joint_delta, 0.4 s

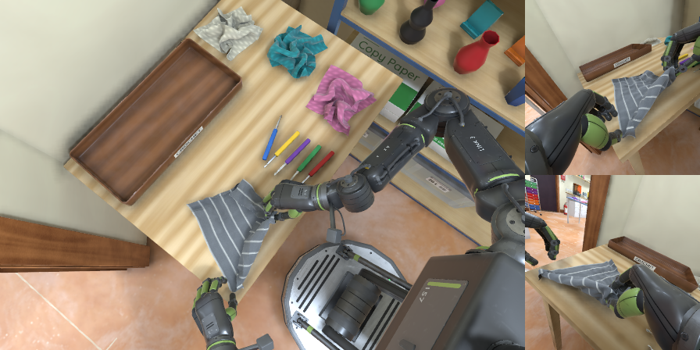R joints 55 45 -77 130 22 -58 81, 418 -23 58, 11 42 -90, 94 25 23, 0, tips 16 43 122, 21 56 125, 4 54 124, -12 51 122, -28 53 109. L joints 32 74 -54 130 44 -33 56, 406 183 47, 8 -41 -91, -95 25 -20, 25, tips 14 -27 124, 21 -67 125, 4 -67 125, -13 -68 122, -28 -69 109. Torso joints 381. Base. Camera 375 97 933, 14 -21 -97, -81 -59 1

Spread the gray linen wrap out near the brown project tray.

R556484526482572498466500t501508497i499493498m500499500r500500500l500501500 L526536496489603540441503t501502500i500498500m500499500r500498500l500499500 B500500500
